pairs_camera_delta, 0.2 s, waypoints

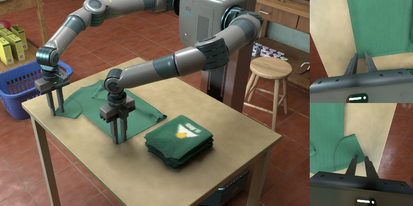R -414 34 1572, -1 82 57, -75 37 -55, 28. L -136 136 1425, -1 82 57, 75 -38 55, 28. Base. Camera 936, 1 -82 -57

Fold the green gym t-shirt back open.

R: position x=+1 y=+3 z=+3 rotation rx=+0.2 ry=+0.1 rz=-0.1 grip=+1 | L: position x=+1 y=+3 z=+3
